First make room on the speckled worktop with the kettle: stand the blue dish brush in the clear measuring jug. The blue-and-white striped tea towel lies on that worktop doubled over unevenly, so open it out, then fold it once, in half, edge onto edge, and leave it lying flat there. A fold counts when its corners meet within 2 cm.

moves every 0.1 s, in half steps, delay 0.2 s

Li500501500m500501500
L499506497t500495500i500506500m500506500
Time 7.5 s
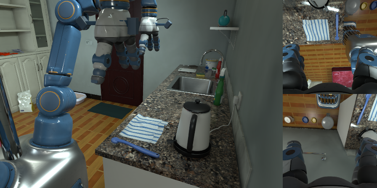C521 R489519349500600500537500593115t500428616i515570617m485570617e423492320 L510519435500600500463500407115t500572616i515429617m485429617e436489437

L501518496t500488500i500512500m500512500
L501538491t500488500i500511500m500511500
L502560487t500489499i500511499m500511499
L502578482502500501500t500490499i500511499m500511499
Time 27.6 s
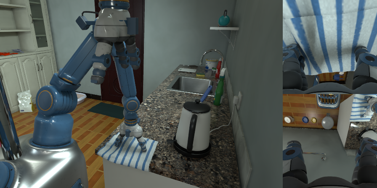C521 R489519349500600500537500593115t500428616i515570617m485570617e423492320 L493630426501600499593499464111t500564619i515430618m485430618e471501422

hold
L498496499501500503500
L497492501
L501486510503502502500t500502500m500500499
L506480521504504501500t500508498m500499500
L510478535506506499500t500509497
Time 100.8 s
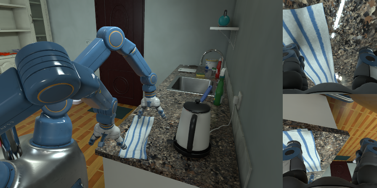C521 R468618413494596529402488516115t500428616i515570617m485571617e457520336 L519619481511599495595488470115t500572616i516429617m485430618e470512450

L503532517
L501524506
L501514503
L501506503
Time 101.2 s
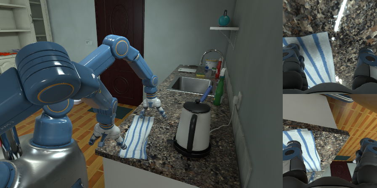C521 R468618413494596529402488516115t500428616i515570617m485571617e457521336 L522626493511599496595488471115t500572616i516429617m485430618e475520455

L501502506
L502502511
L503502517
L504502519i500501500
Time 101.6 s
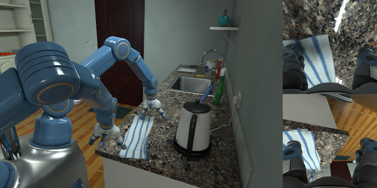C521 R468618413494596529402488516115t500428616i515570617m485571617e457521336 L522628494511599496595488471115t500572616i515429617m485430617e476522456

L503502517
L501498513
L500492507
L497478505
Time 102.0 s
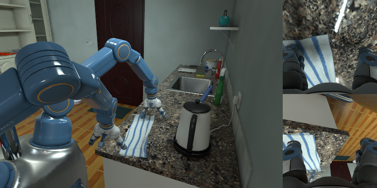C521 R468618413494596529402488516115t500428616i515570617m485571617e457521336 L523628498511599496595488471115t500572616i515429617m485429617e476524457

L492464504
L484450506
L480442508
L482452505
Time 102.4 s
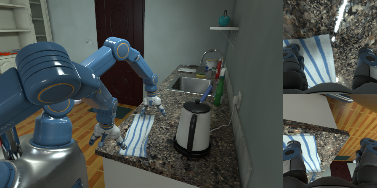C521 R468618413494596529402488516115t500428616i515570617m485571617e457521336 L523624499511599496595488471115t500572616i515430617m485429617e474522457

L488468504
L493484503
hold
hold
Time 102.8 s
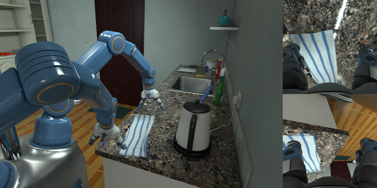C521 R468618413494596529402488516115t500428616i515570617m485571617e457521336 L519614500512599496595488471115t500572616i515430617m485429617e470516456

R499490494 L500492507
R501480488 L501482517
R501468481 L501468532
R499456473 L500456543
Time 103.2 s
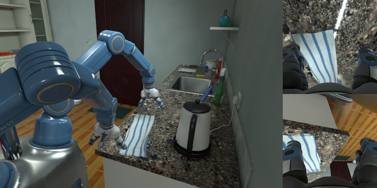C521 R468617413493596529402488516115t500428616i515570617m485571617e457520335 L519613500512599496595488471115t500572616i515430617m485429617e469515456

R499442466 L501442553
R499436461 L501436560
R500440464 L500438558
R498450470 L501448549
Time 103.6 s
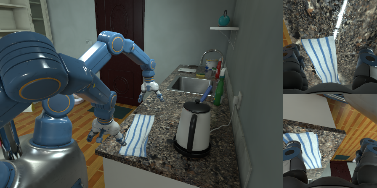C521 R468607407494596529402489516115t500428616i515570617m485571617e454515328 L519603510511599496595488471115t500572616i515430617m485429617e469516458

R500464478 L501464534
R500476486 L500478522
R499488494 L498490511
hold
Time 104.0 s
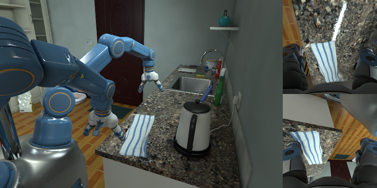C521 R468596400494596529402489516115t500428616i515570617m485571617e448510319 L519592520512599496595488471115t500572616i515430617m485429617e469520462

R500500500
hold
hold
hold
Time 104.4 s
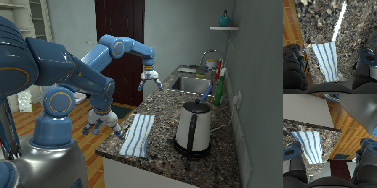C521 R468595400494596529402488516115t500428616i515570617m485571617e448510318 L519591522511599496595488471115t500572616i515430617m485429617e469521463

hold
hold
hold
hold
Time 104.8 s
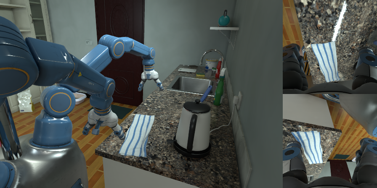C521 R468595399494596529402488516115t500428616i515570617m485571617e448510318 L519591522512599496595488471115t500572616i515430617m485429617e469521462

hold
hold
hold
hold
